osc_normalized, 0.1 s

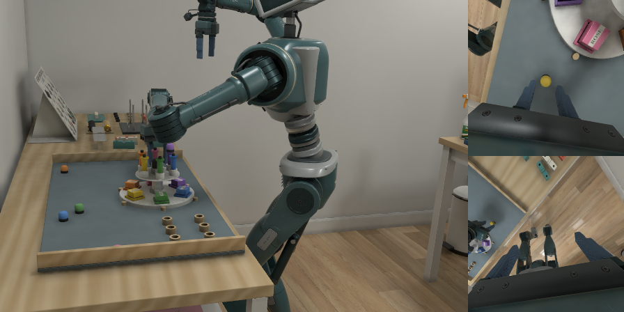R 378 -174 389, 0 0 -100, 0 -100 0, 110. L 405 171 64, 0 0 -100, 68 73 0, 40. Base. Camera -329 1688 557, 29 -92 -27, -95 -31 4

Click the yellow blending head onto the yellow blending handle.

[0.000, 0.000, 0.000, 0.000, 0.000, 0.000, -1.00, 0.000, 0.000, -0.031, 0.000, 0.000, 0.000, 0.28, 0.000, 0.000, 0.000]
